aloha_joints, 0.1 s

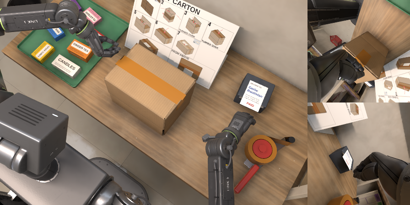R joints 18 61 -26 114 8 -50 33, 571 -357 127, 49 -35 -80, 87 25 42, 0, tips 13 35 105, 18 43 106, 4 43 105, -10 42 102, -23 44 92. L joints 109 65 -104 114 -57 54 35, 495 158 254, 70 -53 -48, 70 39 60, 0, tips 13 -31 104, 18 -42 105, 3 -43 105, -10 -42 102, -23 -44 92. Torso joints 702. Base. Camera 108 -283 1182, 30 21 -93, 58 -82 0
[1.897, 1.136, -1.821, 1.989, -0.991, 0.939, 0.604, 0.00, 0.013, -0.031, 0.104, 0.018, -0.042, 0.105, 0.003, -0.043, 0.105, -0.010, -0.042, 0.102, -0.023, -0.044, 0.092, 0.306, 1.057, -0.452, 1.995, 0.144, -0.879, 0.570, 0.00, 0.013, 0.035, 0.105, 0.018, 0.043, 0.106, 0.004, 0.043, 0.105, -0.010, 0.042, 0.102, -0.023, 0.044, 0.092, 0.702, 0.000, 0.000, 0.000]

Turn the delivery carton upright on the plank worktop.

[1.791, 1.169, -1.774, 1.929, -0.879, 0.943, 0.286, 0.00, 0.013, -0.035, 0.104, 0.018, -0.042, 0.105, 0.003, -0.041, 0.105, -0.010, -0.043, 0.102, -0.023, -0.044, 0.092, 0.351, 1.163, -0.563, 2.015, 0.210, -0.672, 0.335, 0.00, 0.016, 0.063, 0.090, 0.016, 0.027, 0.098, 0.004, 0.035, 0.100, -0.010, 0.042, 0.102, -0.023, 0.043, 0.092, 0.702, 0.000, 0.000, 0.000]
